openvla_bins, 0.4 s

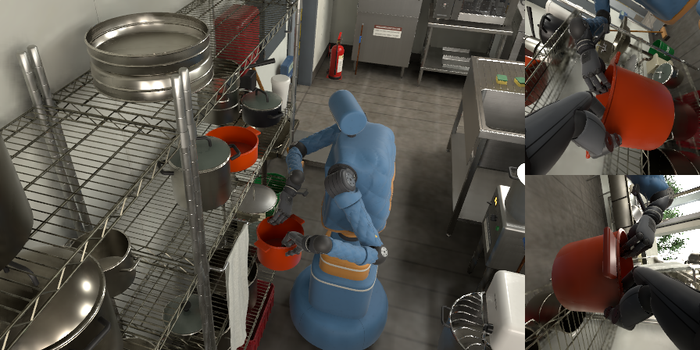R 54 207 2011, -62 68 38, 7 54 -84, 0, tips 17 38 123, 24 52 124, 6 58 125, -14 65 121. L 102 315 1869, -55 65 52, 29 73 -61, 0, tips 17 -34 123, 24 -47 123, 6 -52 124, -14 -43 56. Camera 2314, 1 -80 -61

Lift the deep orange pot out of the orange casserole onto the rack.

128 151 145 128 128 128 0 128 128 128 128 128 128 128 128 128 128 128 128 129 151 146 128 128 128 0 128 128 128 128 128 128 128 128 128 128 128 128
